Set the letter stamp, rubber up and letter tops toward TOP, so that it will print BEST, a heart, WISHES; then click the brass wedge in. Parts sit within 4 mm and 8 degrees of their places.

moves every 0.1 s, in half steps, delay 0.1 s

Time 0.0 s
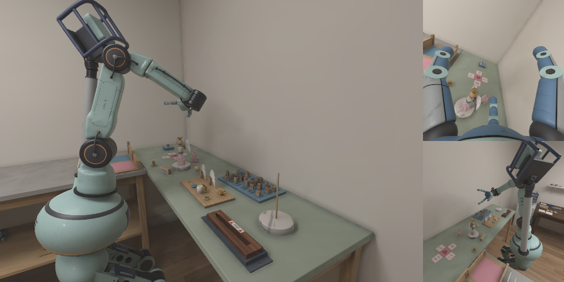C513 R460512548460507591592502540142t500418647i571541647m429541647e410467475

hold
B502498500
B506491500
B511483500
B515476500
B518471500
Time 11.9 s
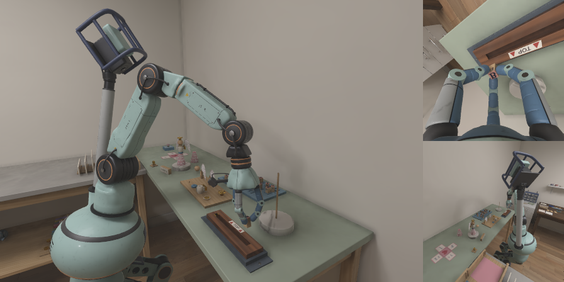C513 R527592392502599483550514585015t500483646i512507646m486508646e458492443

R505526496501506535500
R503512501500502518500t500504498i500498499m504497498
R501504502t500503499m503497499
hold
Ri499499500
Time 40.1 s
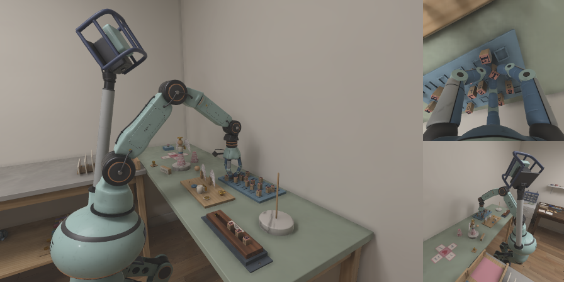C513 R527605519500600500541500591014t500486646i515507646m486507646e461499482

R500474500
R500454496504500494500
R497440486508502485500
R492444448515508472500
R488460408520518464500
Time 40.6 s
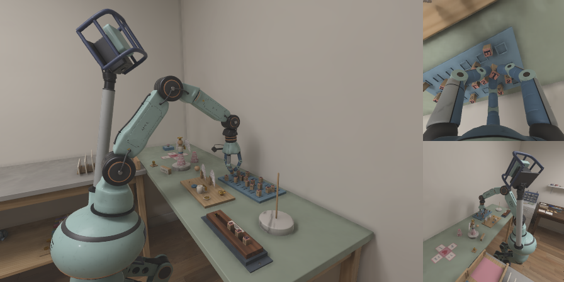C513 R527596518506600503542495591014t500487646i514507646m486507646e455494478

R484478385522534463500m505499498
R482492377522548467500
R483500379523560473500
R483502379523570480500
R483502379522572491500
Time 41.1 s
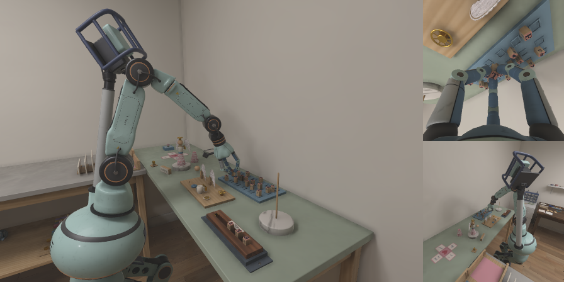C513 R524590489540591513564462567014t500487646i514507646m486507646e432481463

R481502380521572501500
R481502380521572506500
R481502380520572504500
R480500381519572502500
R479500379521572501500
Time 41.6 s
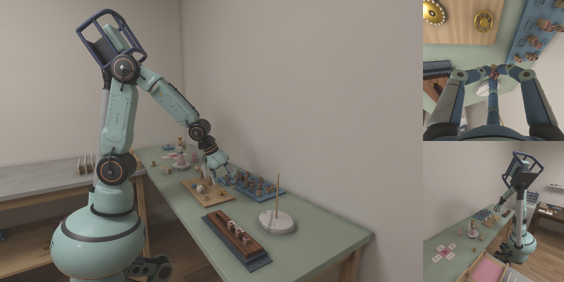C513 R520590459547588504587453512014t500487646i514507646m486507646e424479461

R477502380521572503500
R478504382522572505500
R478510386526572507500
R480518394531568509500
R483530419531560509500
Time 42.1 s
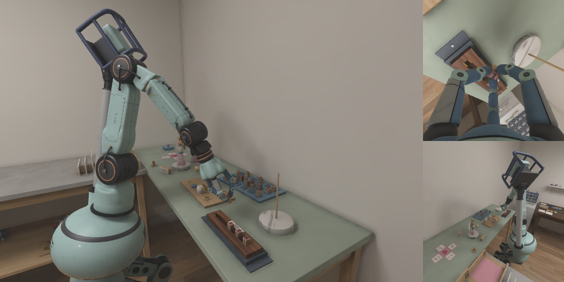C513 R514590426544590492574459446014t500487645i514507646m486507646e427479460

R490536447529550508500
R496532473522534505500
R497522490512520503500
R499510498505510502500
hold
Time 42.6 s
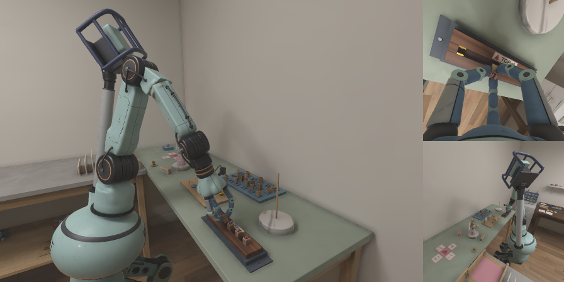C513 R510598410535594498542483411014t500487645i514507646m486507646e438482453

hold
hold
R507504501497500495500i494499498
R512508501496500491500
R506510499
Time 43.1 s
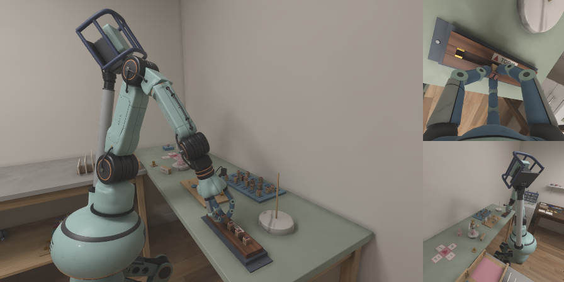C513 R511599410537593497540482410014t500487645i514508646m486507646e438482452

R502510499497500499500
R497506499497500504500
R497502499494500510500
R504502503490500520500
R511504504485500529500
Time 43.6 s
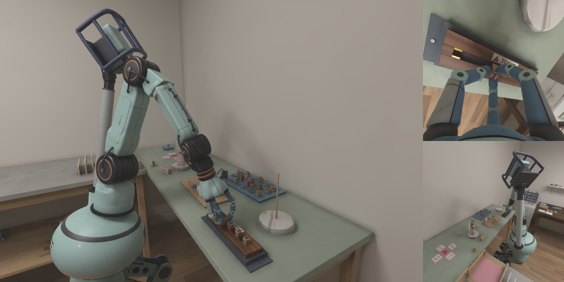C513 R511601410533594493541479411014t500487645i514508646m486507646e440482452

R514506502485500528500
R513508498487500524500
R514506487490500516500
R516506479494500510500
R516504474
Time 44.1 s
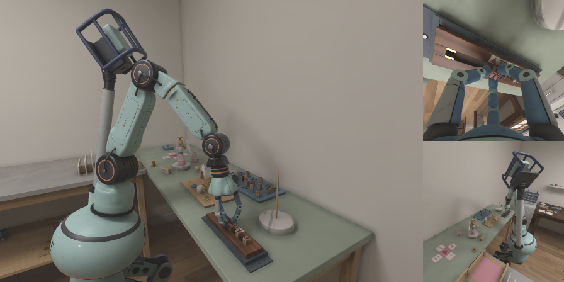C513 R514603409514598483545479413014t500487645i514508646m486507646e447485452

R514502473
R512500474
R512500479
R513500480
R509500482i494498497
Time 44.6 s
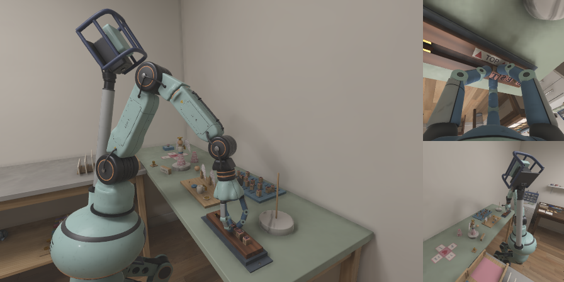C513 R518603402512598482545479413014t500487645i514508646m486507646e452488448

R508500485
R505500488
R505500493
R503500496501500502500
R501502497510500506500
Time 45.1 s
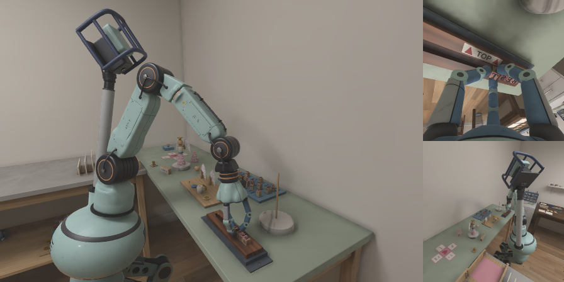C513 R520603399512598482545479413014t500487645i514508646m486507646e454489446

R499504498520500510500
R500502500518500509500
Rt500501500
hold
R500500500
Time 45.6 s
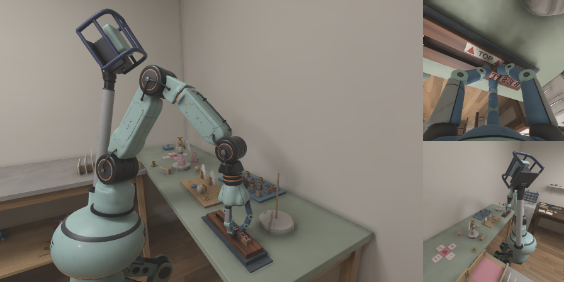C513 R520604399506600493547491412014t500487645i514508646m486507646e457491443

Ri496499498m504499498
Rt500500499i499500500m501500500
Rt500499500i501501500m499501500
Rt500496500i503502500m497502500
hold
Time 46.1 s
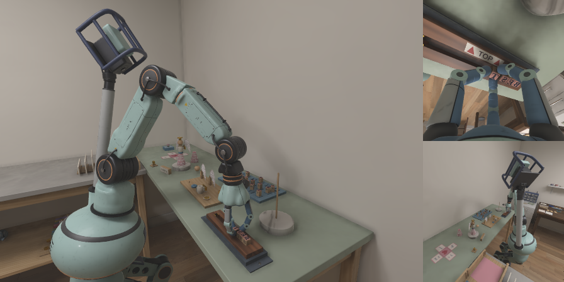C513 R520604399506600493546491412016t500486645i515508646m485508647e457491443

hold
R500498500t500498500
R500490500t500498500
R501476502499500498500t500496501i501501501m498502500
R502458508497500495500
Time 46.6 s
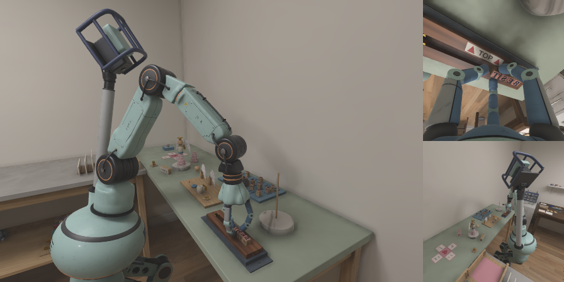C513 R520602399506600493546491412023t500481646i517510646m483509646e456491443

R502446521496498487500
R503448556493492477500i501501500
R504462591490482467500
R507478610491468462500
R507492615490456465500
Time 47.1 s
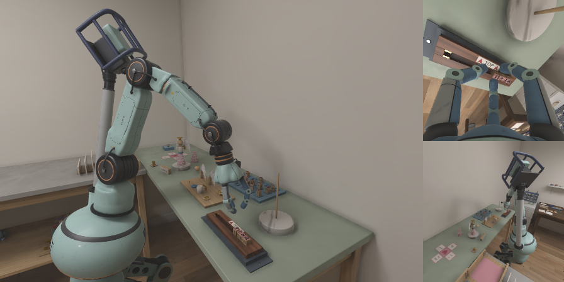C513 R521590414527596488551475418027t500479647i519511647m481511646e442483453

R510500615487446473500
R510502615487440482500
R512502616485438492500
R514500616484436499500
R513500618485436501500
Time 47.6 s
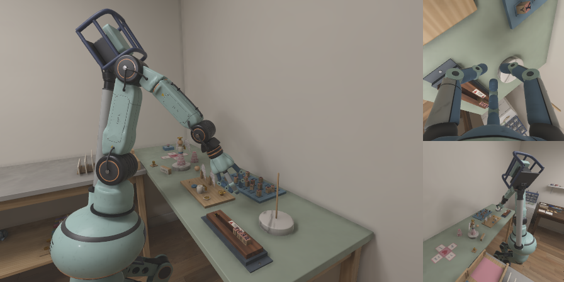C513 R524590445548588496578455457028t500479647i519511647m481511646e429480460

R513500618484438499500
R513500618483438497500
R515500617484436499500
R516500619482436504500
R515500617479436512500
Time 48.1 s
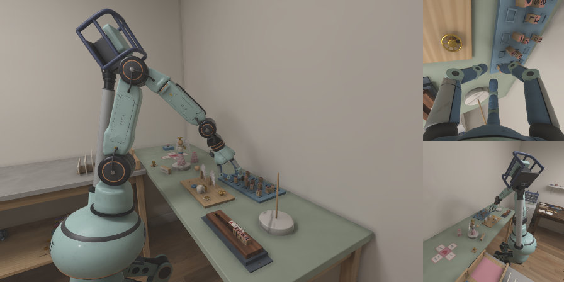C513 R528590477547588509587452514028t500479647i519511647m481511646e430480462

R516502615477436525500
R519506607474436537500
R516512588475444544500
R512516565476452543500
R508516539484466532500
